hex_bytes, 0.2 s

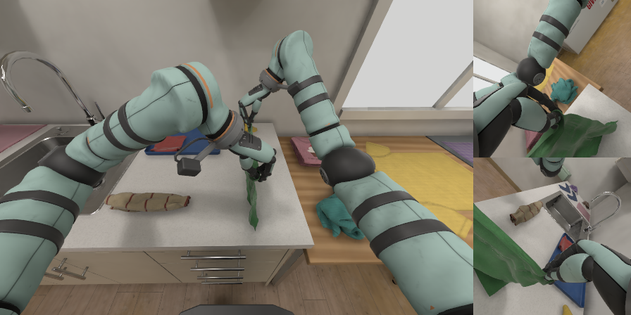R 42 255 428, 6 100 0, -100 6 4, 0, tips 11 42 104, 19 42 106, 2 40 106. L 42 255 218, 6 99 14, -100 6 1, 0, tips 14 -41 102, 19 -47 106, 4 -35 102. Base. Head 0 35. Camera 1364, 0 68 73, 100 0 0

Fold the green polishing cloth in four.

7FE87688F83080D801FFF80080080080080080080080080080B86F88A8377FF7FEFFF800800800800800800800800800800800800800800
